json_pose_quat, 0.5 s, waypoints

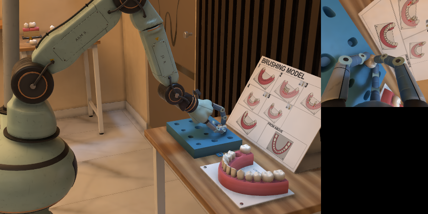R 607 -27 61, 79 0 -61, 31 -87 40, 19, tips 0 -21 147, 6 4 140, -19 15 147. Base. Camera -81 -1207 658, 33 87 -36, 93 -36 -2
{"arm": {"position": [0.607, -0.027, 0.061], "rotation": [0.114, 0.867, 0.232, 0.425], "gripper": 0.019, "thumb": [0.000, -0.021, 0.147], "index": [0.006, 0.004, 0.140], "middle": [-0.019, 0.015, 0.147]}, "base": [0.000, 0.000, 0.000]}

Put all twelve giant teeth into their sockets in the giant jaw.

{"arm": {"position": [0.607, -0.031, 0.103], "rotation": [0.109, 0.867, 0.239, 0.423], "gripper": 0.004, "thumb": [0.000, -0.008, 0.141], "index": [0.005, 0.003, 0.140], "middle": [-0.005, -0.001, 0.139]}}
